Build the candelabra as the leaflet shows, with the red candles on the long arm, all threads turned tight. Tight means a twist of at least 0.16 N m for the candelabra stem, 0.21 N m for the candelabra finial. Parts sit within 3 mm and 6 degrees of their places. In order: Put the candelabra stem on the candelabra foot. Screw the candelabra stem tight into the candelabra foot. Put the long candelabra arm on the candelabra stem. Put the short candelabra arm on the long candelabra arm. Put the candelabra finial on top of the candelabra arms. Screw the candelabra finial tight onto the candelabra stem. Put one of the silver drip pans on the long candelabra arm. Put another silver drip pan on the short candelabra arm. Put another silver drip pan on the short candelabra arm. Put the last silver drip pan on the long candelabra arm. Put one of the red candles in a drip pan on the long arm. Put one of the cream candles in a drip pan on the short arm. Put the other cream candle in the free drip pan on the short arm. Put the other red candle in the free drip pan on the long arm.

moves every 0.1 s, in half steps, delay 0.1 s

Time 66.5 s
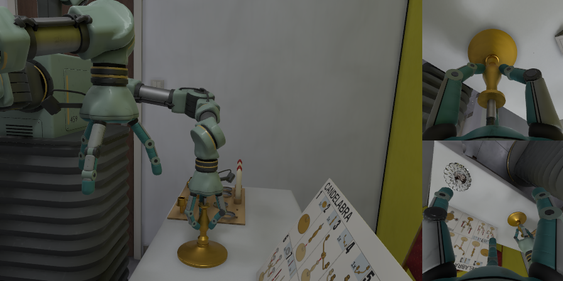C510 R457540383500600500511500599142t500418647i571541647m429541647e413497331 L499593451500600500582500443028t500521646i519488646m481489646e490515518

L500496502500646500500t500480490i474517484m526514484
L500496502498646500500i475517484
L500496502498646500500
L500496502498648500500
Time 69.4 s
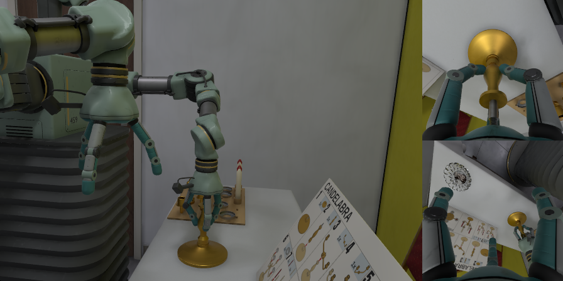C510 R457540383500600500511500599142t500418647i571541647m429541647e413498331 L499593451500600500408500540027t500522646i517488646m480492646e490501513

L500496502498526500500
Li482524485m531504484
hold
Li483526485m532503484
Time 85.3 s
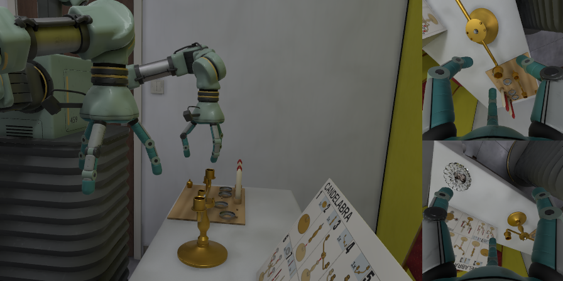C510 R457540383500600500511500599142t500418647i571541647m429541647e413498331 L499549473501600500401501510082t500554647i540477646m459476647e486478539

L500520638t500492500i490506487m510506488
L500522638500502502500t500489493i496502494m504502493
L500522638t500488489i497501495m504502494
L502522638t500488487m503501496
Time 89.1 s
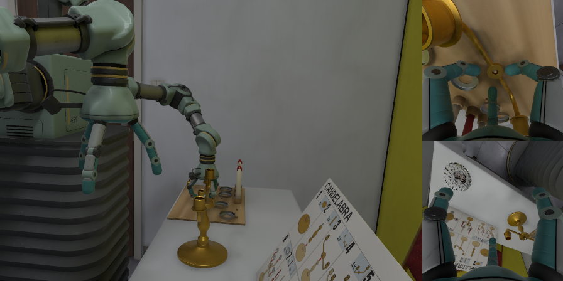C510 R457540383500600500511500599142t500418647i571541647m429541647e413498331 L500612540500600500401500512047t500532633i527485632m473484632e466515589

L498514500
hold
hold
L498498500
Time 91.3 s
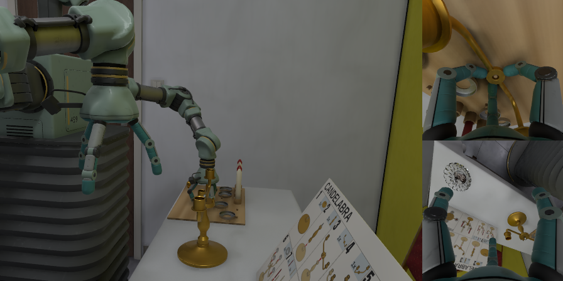C510 R457540383500600500511500599142t500418647i571541647m429541647e413498331 L500614540500600500401500512027t500528633i517491633m484491633e466516588

Lt500491496
hold
hold
L498490500i491507494
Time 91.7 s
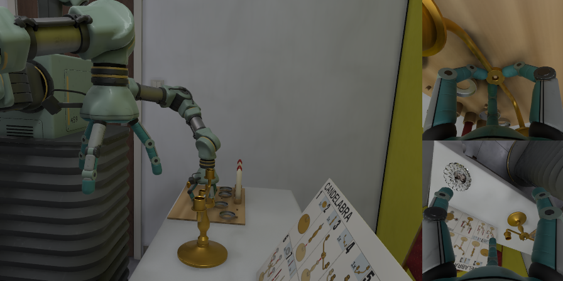C510 R457540383500600500511500599142t500418647i571541647m429541647e413498331 L500615540500600500401500512026t500527633i515490632m484491632e466516588

L498482500
L498472500
L498464500
L498448500
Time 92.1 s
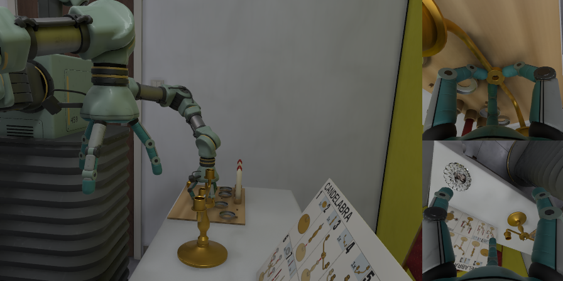C510 R457540383500600500511500599142t500418647i571541647m429541647e413498331 L500612540500600500401500512026t500527633i515491632m484491632e466514589

L498428502i490507493m510506493
L498406500t500490495i489508492m512507492
L498392500t500489494i488509491m513507491
L498384498500498500500t500488494i487509491m514508490
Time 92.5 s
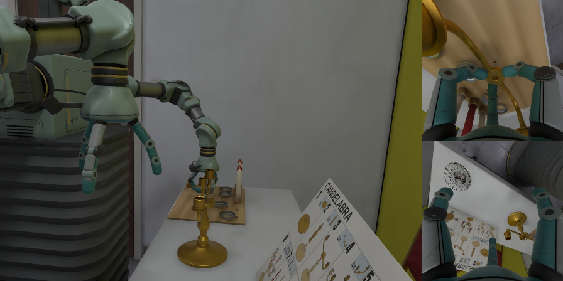C510 R457539383500600500511500599142t500418647i571541647m429541647e413498331 L500599541500600500401500512026t500527633i515491632m485491632e464507592

L498382494
L497382484500492502500e498438496
L497388470500484502500
L496396450500474502500
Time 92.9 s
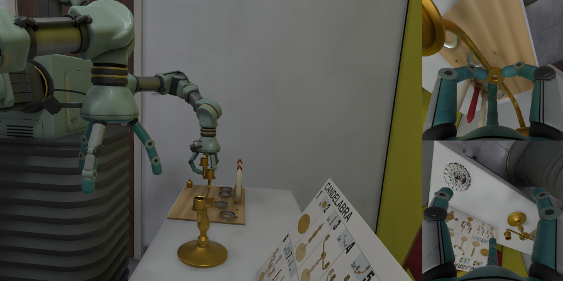C510 R457540383500600500511500599142t500418647i571541647m429541647e413498331 L500580538500600500400500508025t500526633i515491632m485491632e462497593

L497408434500466500500
L497426420500460500500
L496444412500456500500
L496458408500454502500
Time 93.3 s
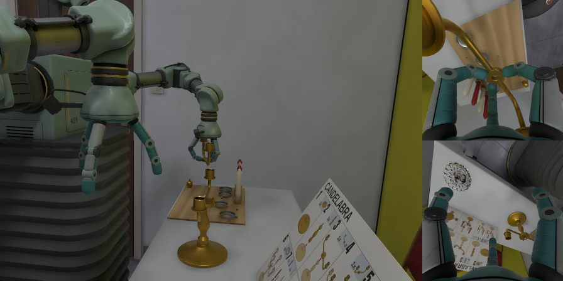C510 R457539383500600500511500599142t500418647i571541647m429541647e413498331 L500568528500600500400500491025t500526633i515491632m485491632e465492589

L496468408500452502500
L496472408500452502500
L496476408500452500500
L496476406500452500500
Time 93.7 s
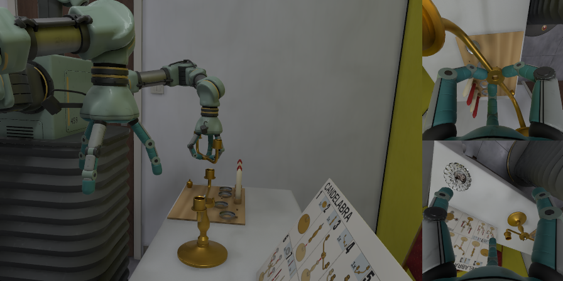C510 R457540383500600500511500599142t500418647i571541647m429541647e413498331 L500563513499600500407499464025t500526633i515491632m485491632e473489579

L496476406500452500500
L494474408500452500500
L494474408500452500500
L494476408498452500500
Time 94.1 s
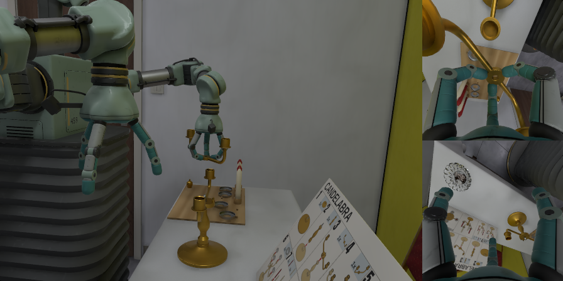C510 R457540383500600500511500599142t500418647i571541647m429541647e413498331 L499559496499600500422499438025t500526633i515491632m485491632e482488563

L496476408498452500500
L496476408498452500500i487510490m514507490
L496474410500452500500
L496474410500452500500
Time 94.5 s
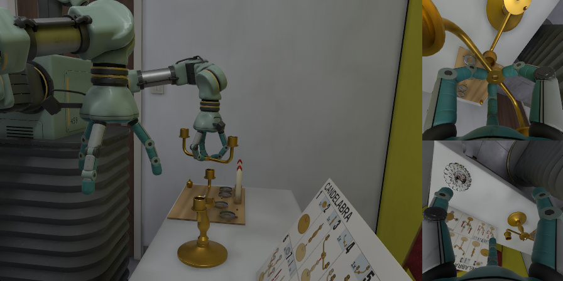C510 R457540383500600500511500599142t500418647i571541647m429541647e413498331 L499556482499600499439499421025t500526633i515491632m485491632e486488553

L496476410500452500500
L496476408498454500500
L494482410498454500500
L494498412498454500500
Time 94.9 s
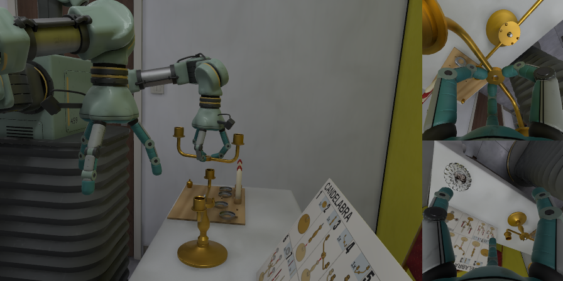C510 R457540383500600500511500599142t500418647i571541647m429541647e413498331 L499552465499600499465499406025t500526633i515491632m485490632e489487535

L495518418500456500500
L497546436500466500500
L498566458500478500500
L497570480500488500500
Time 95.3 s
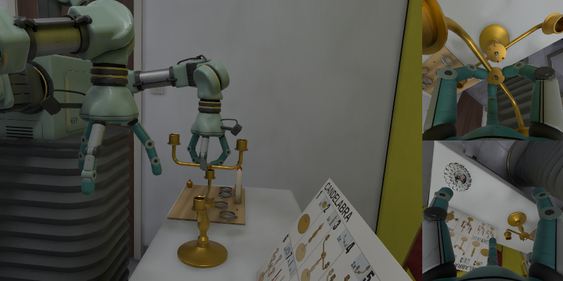C510 R457540383500600500511500599142t500418647i571541647m429541647e413498331 L499558453498600499486499401025t500526633i515491632m485490632e490492523

L498558494
L498534500
L498516502
L496504502
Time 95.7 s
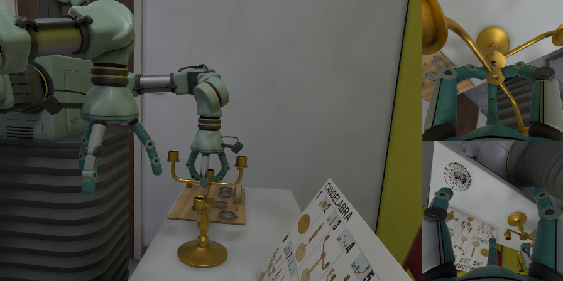C510 R457540383500600500511500599142t500418647i571541647m429541647e413498331 L499567452499600499488499401025t500526633i515491632m485490632e491498522

L496500502
L496500502
hold
hold
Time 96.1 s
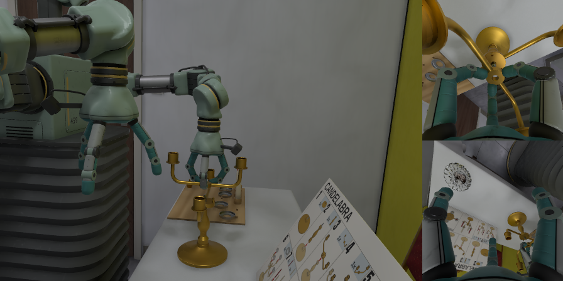C510 R457540383500600500511500599142t500418647i571541647m429541647e413498331 L499567452499600499488499401025t500526633i515491632m485490632e491498522

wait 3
L498496504
hold
hold
L498506504
L496516504500502498500
L496526504500502496500
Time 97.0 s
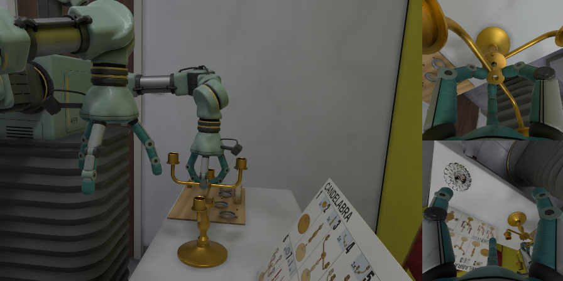C510 R457540383500600500511500599142t500418647i571541647m429541647e413498331 L499568452499600499488499401025t500526633i515491632m485490632e491498522

L498526502
L498524502500502496500
L498520502
hold
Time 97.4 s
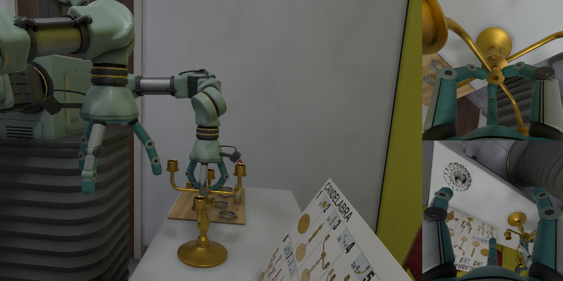C510 R457540383500600500511500599142t500418647i571541647m429541647e413498331 L499573452500600499487499401025t500526633i515491632m485490632e491501522

L498506502
hold
Li488510491
hold
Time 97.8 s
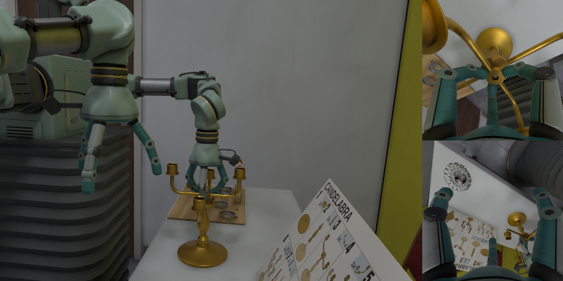C510 R457540383500600500511500599142t500418647i571541647m429541647e413498331 L499575452501600499487499401025t500526633i516491632m485490632e491502522

hold
L498504502
L498512502
L498512502
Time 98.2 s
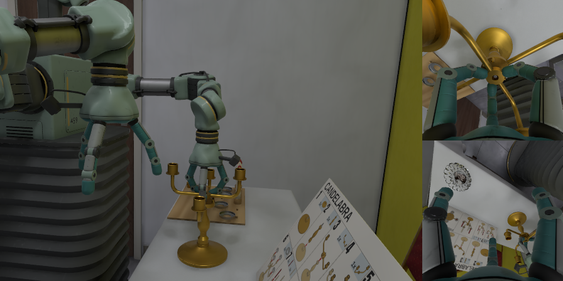C510 R457540383500600500511500599142t500418647i571541647m429541647e413498331 L499575452501600499487499401025t500526633i516491632m485490632e491503522

hold
Lm512508491
hold
hold
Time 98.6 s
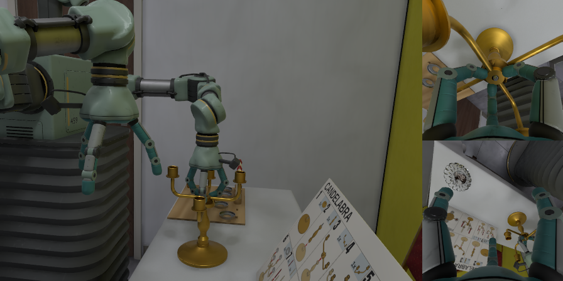C510 R457540383500600500511500599142t500418647i571541647m429541647e413498331 L499577452501600499487499401025t500526633i516491632m485490632e491504522

L496498502t500494497i493505496m507504496
Lt500499500i499500500m501500500
Lt500502500i501499500m499499500
Lt500503500i502499500m498499500
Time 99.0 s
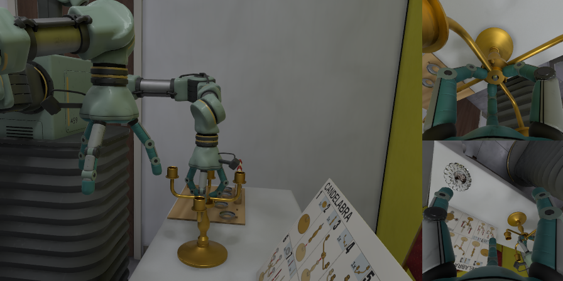C510 R457540383500600500511500599142t500418647i571541647m429541647e413498331 L499577452501600499487499401028t500528633i517490633m484489633e491504522

Lt500504499i503499499m497498499
Li507497499m493497499
Lt500500499m494497500
L500496504t500496500i504498500
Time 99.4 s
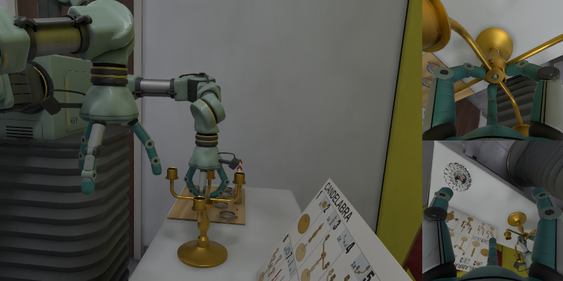C510 R457540383500600500511500599142t500418647i571541647m429541647e413498331 L499577452501600499487499401037t500531632i521488632m480487632e491504522

Lm498500500
L498492504m499500500
L498488502
L498480502t500499500
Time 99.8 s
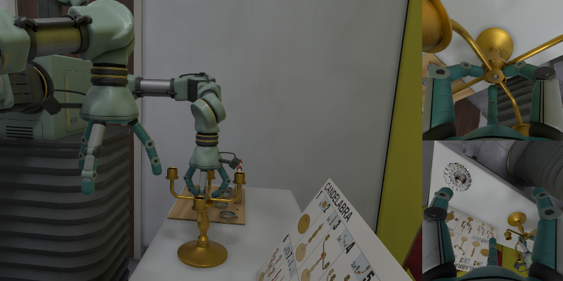C510 R457540383500600500511500599142t500418647i571541647m429541647e413498331 L499576452501600499487499401038t500528633i523487632m477486632e491503522

L498472502
L498464502
L498462502
L498468502
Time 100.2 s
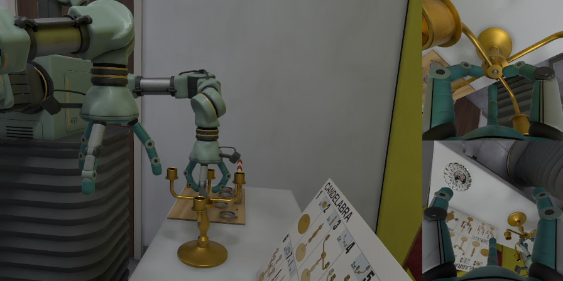C510 R457540383500600500511500599142t500418647i571541647m429541647e413498331 L499571452501600499487499401038t500527633i523487632m477486632e491500522

L498478502
L498486502
hold
hold
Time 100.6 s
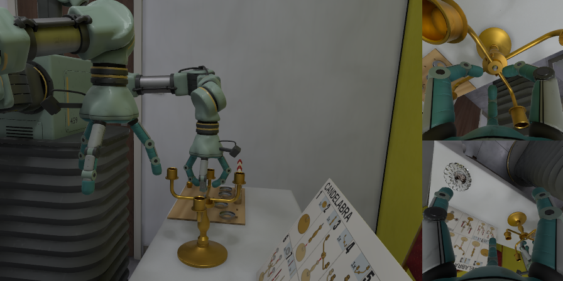C510 R457540383500600500511500599142t500418647i571541647m429541647e413498331 L499569452501600499487499401038t500527633i523487632m477486632e491498522

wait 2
Lt500506506i506496506m494497506
Lt500519512i520488514m480488514
Lt500540515i532481515m468482515
Lt500542508i537479508m463479508
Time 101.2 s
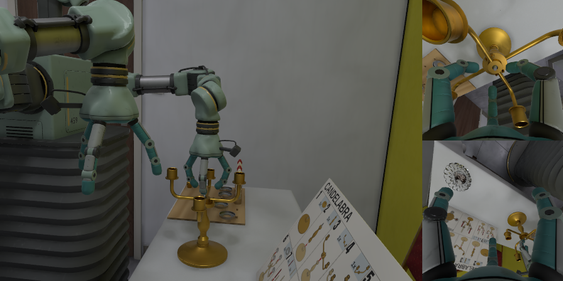C510 R457540383500600500511500599142t500418647i571541647m429541647e413498331 L499569452501600499487499401079t500547646i541476646m459476646e491498522

Lt500533502
Lt500518498i517490498m483490498
hold
hold
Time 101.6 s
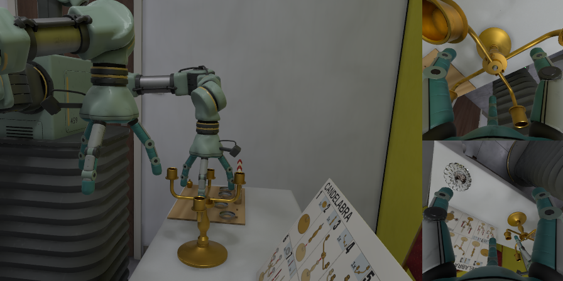C510 R457540383500600500511500599142t500418647i571541647m429541647e413498331 L499569452501600499487499401142t500580647i569460647m432460647e491498522

L496474506t500495500i497502500m503502500
L497454514t500486500i490506500m510506500
L494442536500498500500t500488500i490506500m510506500
L491452564500496500500t500491499i491505499m509505499
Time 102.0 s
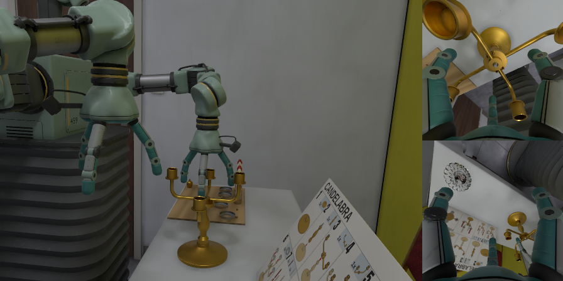C510 R457540383500600500511500599142t500418647i571541647m429541647e413498331 L499565453501600499487499401130t500572648i564463647m437463647e491496523

L486476595500494502500t500495499i491505499m509505499
L485498617500492502500t500496500i491505500m510506500
L482514631500492502500t500495500i490506500m510506500e487516623
L482520635500490500500t500494500i489506500m511506500e479520629
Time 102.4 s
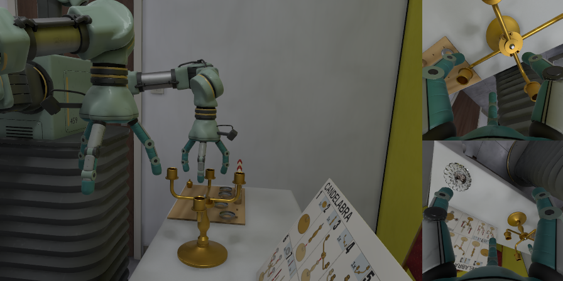C510 R457540383500600500511500599142t500418647i571541647m429541647e413498331 L497562471500600499491499400105t500564647i551470647m449471647e489493541

L480522637500490500500t500492500i490506500m510506500e471520627
L482520635502490500500t500492500i490506500m510506500e463516626
L480520635502492500500t500492500i490506500m510506500
L482520635502492502500t500492500i490506500m510506500
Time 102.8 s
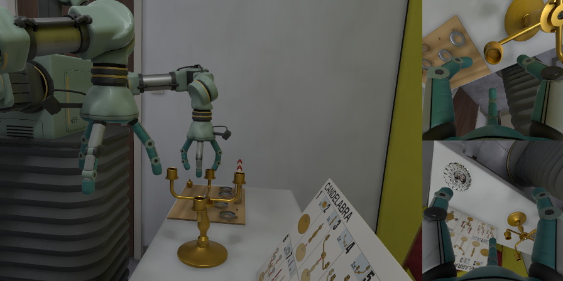C510 R457540383500600500511500599142t500418647i571541647m429541647e413498331 L494565490501600499496499400083t500555647i540477647m460477647e485495557

L480520637500492502500t500492500i490506500m510506500
L482522637500490502500t500489500i489506500m510506500
L482522637500492500500t500488500i490506500m509505500
L482522635502492500500t500488500i495503500m504502500
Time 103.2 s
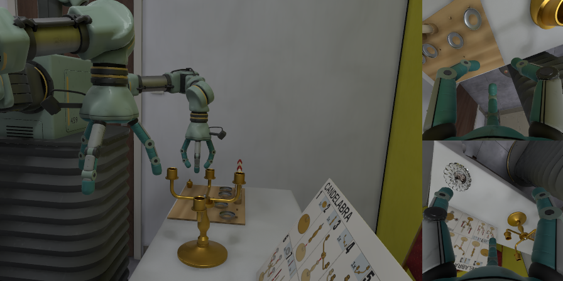C510 R457540383500600500511500599142t500418647i571541647m429541647e413498331 L491569515500600499501499400053t500541647i527485647m473485647e472498582

L482520635502492500500t500487500i497502500m503502500
L482520635502490500500t500498499i497502499m503502499
L482520635500490500500t500494498i489506496m511506496
L480520635500490500500t500498500i498501500m501501500
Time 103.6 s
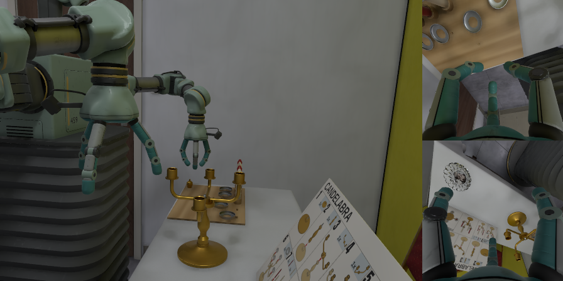C510 R457539383500600500511500599142t500418647i571541647m429541647e413498331 L488573537500600499506499400038t500532646i521488646m478488645e456501599

L482520635500492500500t500491498i493504497m507504497
L480520635502492500500t500499501i505497502m496497502
L482520635502492500500t500499501
L482520633502490500500m495497502
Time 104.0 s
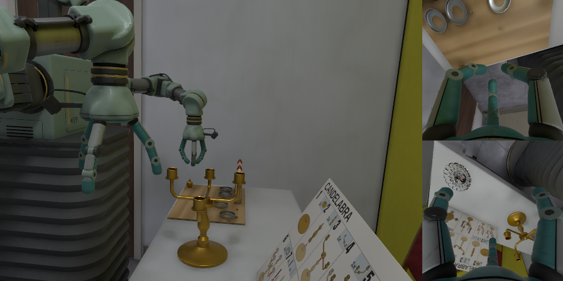C510 R457539383500600500511500599142t500418647i571541647m429541647e413498331 L485577559500600499511499401034t500528646i521488646m479488646e437504610

L482522633502490500500
L481522627500490500500
L483526613
L486532593500494500500
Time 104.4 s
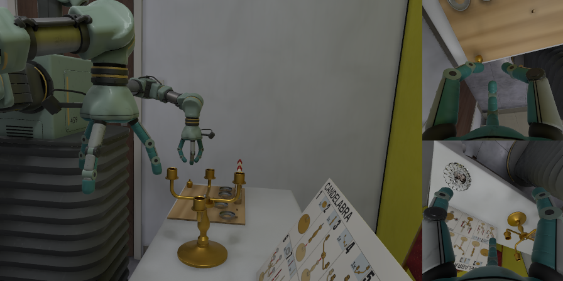C510 R457539383500600500511500599142t500418647i571541647m429541647e413498331 L482581580500600499516499401038t500527647i523487647m477487646e422507615

L491546564502496500500
L494560540
L497560518
L496550506
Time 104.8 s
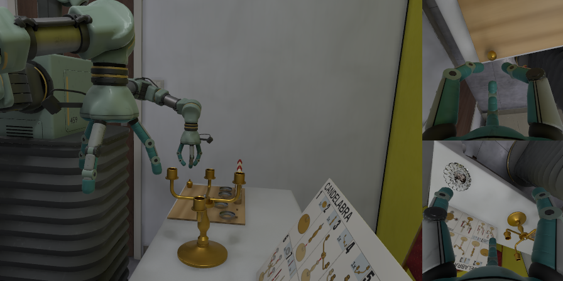C510 R457539383500600500511500599142t500418647i571541647m429541647e413498331 L481590589500600500518500402038t500527647i523487647m477487646e420508616

L498530500
hold
L498502500
hold
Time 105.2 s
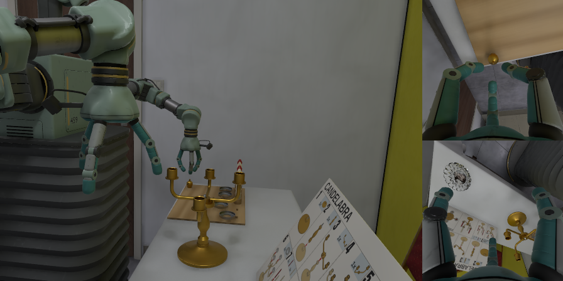C510 R457539383500600500511500599142t500418647i571541647m429541647e413498331 L481594589500600500518500402038t500527647i523487647m477487646e421509616

hold
hold
L498498498
L498498496
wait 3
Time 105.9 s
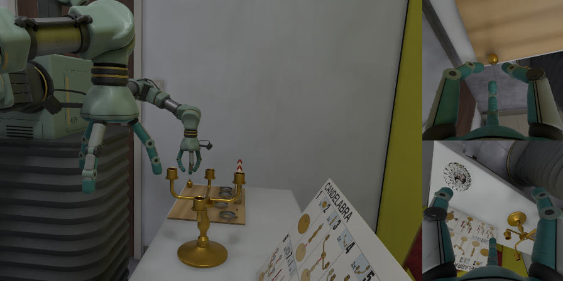C510 R457539383500600500511500599142t500418647i571541647m429541647e413498331 L481594589500600500518500402038t500527647i523487647m477487646e421509616

L502514498
L504532496
L504550496
L502556496e534504493
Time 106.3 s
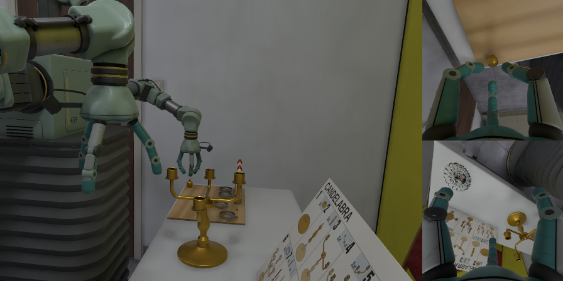C510 R457539383500600500511500599142t500418647i571541647m429541647e413498331 L482598588500600500518500402038t500527647i523487647m477487646e423509615

L500550498
L498540500
L498530500
L498524500
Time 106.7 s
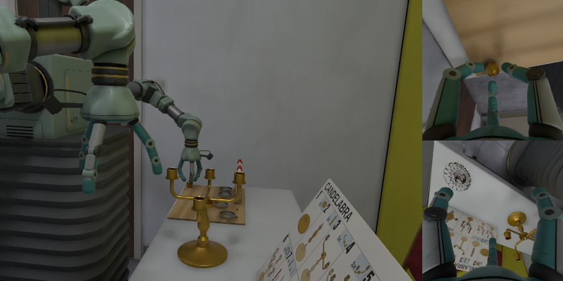C510 R457539383500600500511500599142t500418647i571541647m429541647e413498331 L482606588500600500518500402038t500527647i523487647m477487646e427510614

L498514500
L498506500
hold
hold
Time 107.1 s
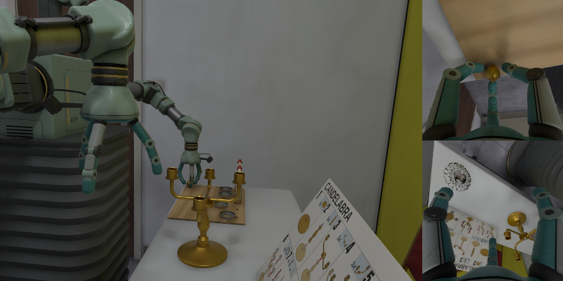C510 R457539383500600500511500599142t500418647i571541647m429541647e413498331 L482608588500600500518500402038t500527647i523487647m477487646e428511613

hold
Lt500494500i496503500m504502500
hold
Lt500494500i495503500m504502500
Lt500494500i495502500m504503500
Lt500495500i495502500m504503500
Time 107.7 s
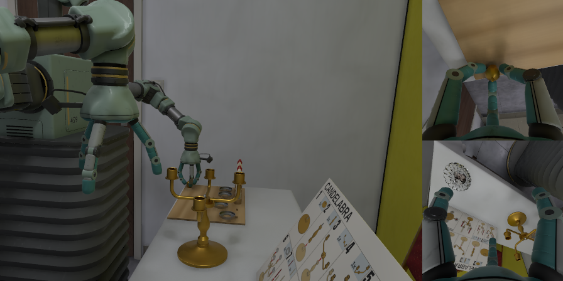C510 R457539383500600500511500599142t500418647i571541647m429541647e413498331 L482608588500600500518500402027t500521647i519489647m481489646e428511613

Lt500499500i498501500m501501500
Lt500495497i494504497m506504497
Lt500490495i488508493m512507494
Lt500486493i483510490m517510491
Lm516509491
